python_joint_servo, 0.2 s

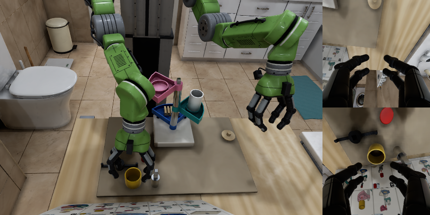R joints -18 20 31 42 19 -92 -34, 650 -49 920, 30 -5 -95, 16 99 -1, 64, tips 18 -40 146, 18 40 147, -18 40 146, -18 -40 146. L joints 16 -4 58 64 43 -122 -57, 581 343 1055, 33 9 -94, -13 99 5, 33, tips 18 24 146, 18 -24 146, -18 -24 146, -18 24 146. Torso joints 833. Base. Camera 985 -21 1497, -72 9 -68, 6 100 7
right.servo_j([-0.316, 0.345, 0.540, 0.737, 0.331, -1.608, -0.602])
right.gripper.move(0.064)
right.move_thumb(0.018, -0.040, 0.146)
right.move_index(0.018, 0.040, 0.147)
right.move_middle(-0.018, 0.040, 0.146)
right.move_ring(-0.018, -0.040, 0.146)
left.servo_j([0.286, -0.062, 1.005, 1.122, 0.742, -2.128, -0.998])
left.gripper.move(0.033)
left.move_thumb(0.018, 0.024, 0.146)
left.move_index(0.018, -0.024, 0.146)
left.move_middle(-0.018, -0.024, 0.146)
left.move_ring(-0.018, 0.024, 0.146)
torso.move(0.833)
base.move(0.000, 0.000, 0.000)

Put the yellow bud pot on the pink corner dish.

right.servo_j([-0.317, 0.346, 0.532, 0.735, 0.321, -1.590, -0.599])
left.servo_j([0.283, -0.066, 0.986, 1.131, 0.717, -2.097, -1.016])
left.move_index(0.018, -0.025, 0.146)
